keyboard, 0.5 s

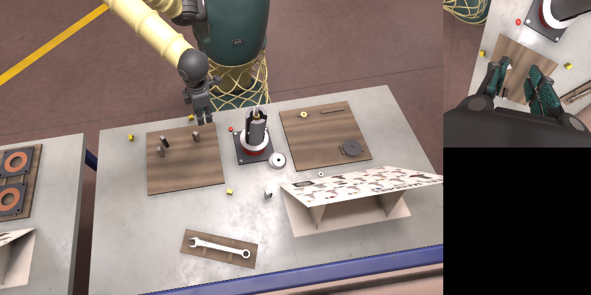R -113 780 529, -1 100 -1, 30 -1 -95, 42. Base. Camera 993, -5 89 45, 100 6 0

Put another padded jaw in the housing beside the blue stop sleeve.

> a58 f66 w10 e40
